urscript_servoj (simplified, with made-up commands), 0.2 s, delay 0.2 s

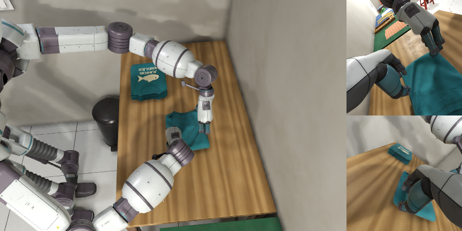R joints 72 37 -56 91 94 -66 -54, 700 -60 67, -1 16 -99, 1 99 16, 38, tips 22 29 153, 30 87 154, 6 87 155. L joints 97 22 -79 61 101 -67 -58, 847 22 93, 0 9 -100, -1 100 9, 38, tips 21 -29 153, 30 -87 154, 6 -87 154. Torso joints 473. Base. Camera 684 -688 1181, 2 58 -81, 100 -9 -3
right: servoj([1.2560, 0.6537, -0.9698, 1.5798, 1.6461, -1.1501, -0.9434])
right: rq_move(175)
right: set_thumb([0.022, 0.029, 0.153])
right: set_index([0.030, 0.087, 0.154])
right: set_middle([0.006, 0.087, 0.155])
left: servoj([1.6850, 0.3891, -1.3855, 1.0665, 1.7594, -1.1694, -1.0070])
left: rq_move(174)
left: set_thumb([0.021, -0.029, 0.153])
left: set_index([0.030, -0.087, 0.154])
left: set_middle([0.006, -0.087, 0.154])
set_torso([0.473])
set_base([0.000, 0.000, 0.0000])

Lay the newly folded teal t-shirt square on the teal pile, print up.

right: servoj([1.2543, 0.6532, -0.9702, 1.5789, 1.6451, -1.1481, -0.9455])
right: set_middle([0.006, 0.087, 0.154])
left: servoj([1.6793, 0.2945, -1.3976, 0.9994, 1.7373, -1.1372, -0.9867])
left: set_middle([0.006, -0.088, 0.154])
set_base([0.000, 0.000, -0.0003])
